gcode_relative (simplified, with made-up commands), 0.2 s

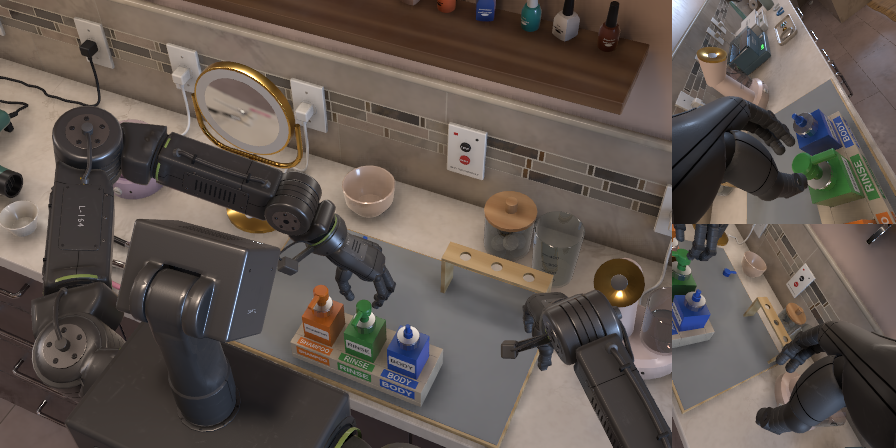R 393 -271 1134, 0 1 -100, 87 50 1, 46, tips 12 10 104, 20 68 105, 5 69 106, -8 34 55, -18 33 50. L 424 7 1048, -1 1 -100, -25 97 1, 28, tips 13 -20 105, 20 -60 105, 5 -60 105, -8 -33 55, -18 -33 50. Base. Camera -331 -415 2192, 57 34 -75, 46 -89 -6

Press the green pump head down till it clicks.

T1 G91 G1 X0.0 Y0.0 Z0.0 A0.0 B0.0 C0.0 S46.1
T2 G91 G1 X0.0 Y0.0 Z0.0 A0.0 B0.0 C0.0 S18.8
T2 M100 (thumb) 0.0 -2.6 0.0
T2 M100 (index) 0.0 2.5 0.0
T2 M100 (middle) 0.0 2.5 0.0
